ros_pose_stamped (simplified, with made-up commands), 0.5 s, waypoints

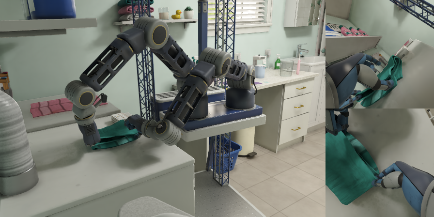R 317 -621 43, -79 -7 -61, 59 19 -79, 0, tips 13 33 106, 14 46 106, 6 37 56, -8 35 50. L 281 -462 38, -67 -31 -67, 61 28 -74, 37, tips 16 -6 104, 12 -76 105, 5 -37 62, -8 -34 55. Camera 1203 -679 427, -89 34 -31, 38 93 -5
right_pose: {position: {x: 0.3171, y: -0.6212, z: 0.0430}, orientation: {x: -0.556, y: -0.703, z: 0.306, w: 0.320}}
right_gripper: {position: 0.0000}
right_thumb: {thumb_x: 0.0126, thumb_y: 0.0334, thumb_z: 0.1059}
right_index: {index_x: 0.0139, index_y: 0.0456, index_z: 0.1062}
right_middle: {middle_x: 0.0056, middle_y: 0.0367, middle_z: 0.0558}
right_ring: {ring_x: -0.0085, ring_y: 0.0349, ring_z: 0.0499}
left_pose: {position: {x: 0.2814, y: -0.4621, z: 0.0380}, orientation: {x: -0.492, y: -0.770, z: 0.343, w: 0.219}}
left_gripper: {position: 0.0371}
left_thumb: {thumb_x: 0.0159, thumb_y: -0.0064, thumb_z: 0.1038}
left_index: {index_x: 0.0125, index_y: -0.0755, index_z: 0.1051}
left_middle: {middle_x: 0.0054, middle_y: -0.0367, middle_z: 0.0620}
left_ring: {ring_x: -0.0078, ring_y: -0.0338, ring_z: 0.0552}

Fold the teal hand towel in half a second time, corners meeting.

right_pose: {position: {x: 0.3157, y: -0.6218, z: 0.0389}, orientation: {x: -0.556, y: -0.703, z: 0.306, w: 0.320}}
right_gripper: {position: 0.0069}
right_thumb: {thumb_x: 0.0123, thumb_y: 0.0248, thumb_z: 0.1040}
right_index: {index_x: 0.0116, index_y: 0.0562, index_z: 0.1060}
right_middle: {middle_x: 0.0056, middle_y: 0.0367, middle_z: 0.0608}
right_ring: {ring_x: -0.0084, ring_y: 0.0336, ring_z: 0.0554}
left_pose: {position: {x: 0.2813, y: -0.4622, z: 0.0377}, orientation: {x: -0.492, y: -0.770, z: 0.343, w: 0.219}}
left_gripper: {position: 0.0412}
left_thumb: {thumb_x: 0.0138, thumb_y: -0.0021, thumb_z: 0.1039}
left_index: {index_x: 0.0125, index_y: -0.0751, index_z: 0.1051}
left_middle: {middle_x: 0.0046, middle_y: -0.0367, middle_z: 0.0621}
left_ring: {ring_x: -0.0086, ring_y: -0.0338, ring_z: 0.0551}
